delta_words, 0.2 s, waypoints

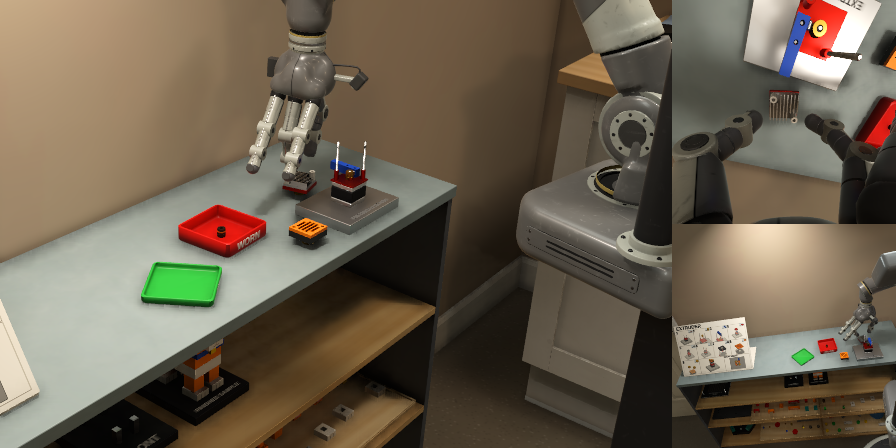R -19 681 1602, -1 100 -3, -36 -3 -93, 50, tips 0 -38 175, 30 124 157, 0 36 178, -30 124 157. Camera 757, 3 45 89, 100 -6 0

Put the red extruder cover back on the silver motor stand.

R down 8 tipaway 0 open 1t500500500i500500500m500500500r500499500
